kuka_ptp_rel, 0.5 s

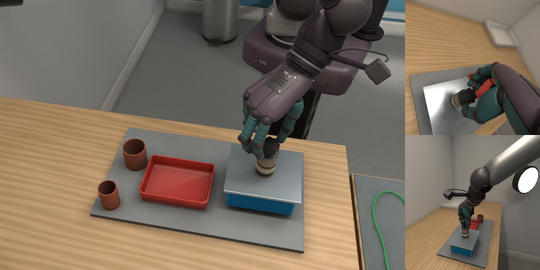R joints -32 9 -7 117 -45 39 83, 472 117 144, -1 1 -100, 90 -43 -1, 38, tips 15 20 124, 24 73 125, 6 73 125, -10 41 66, -21 39 60. Torso joints 594. Camera 900 236 609, -60 -35 -72, -52 85 2

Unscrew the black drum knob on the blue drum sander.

PTP_REL {A1 -4.43, A2 16.64, A3 -7.67, A4 -22.48, A5 21.76, A6 35.16, A7 34.99}
GRIP(38.6)
